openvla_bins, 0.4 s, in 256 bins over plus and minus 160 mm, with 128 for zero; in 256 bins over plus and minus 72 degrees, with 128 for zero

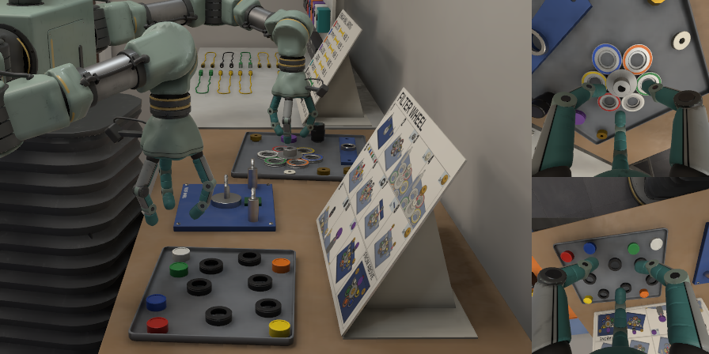R -141 47 1181, -1 94 34, 65 -25 72, 56, tips 0 -43 147, 28 16 147, -28 16 147. L 58 -105 1814, -1 94 33, -19 33 -93, 55, tips 0 43 147, 28 -16 147, -28 -16 147. Base. Camera 573, 1 -94 -33

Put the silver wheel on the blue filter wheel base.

128 128 128 128 128 128 63 128 133 127 124 126 126 132 126 126 128 128 128 128 128 128 52 128 119 126 119 134 124 137 134 124 128 128 128
